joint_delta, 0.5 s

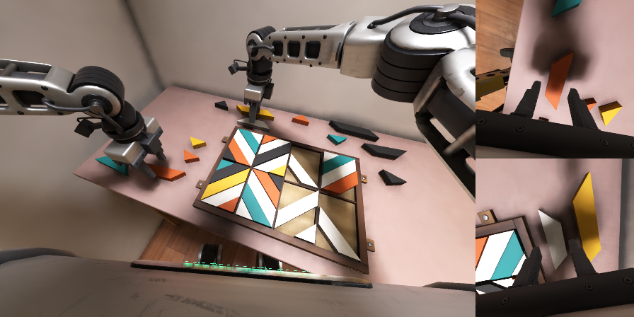R joints 95 2 -112 51 -72 77 -28, 556 -23 52, 0 0 -100, 96 -28 0, 45. L joints 114 63 -125 131 -91 73 146, 324 238 60, 0 0 -100, 99 -17 0, 45. Torso joints 352. Base. Head 4 55. Camera 112 5 414, 57 4 -82, 7 -100 0

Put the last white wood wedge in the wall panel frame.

R470493491483488476498500 B500500500 E500500
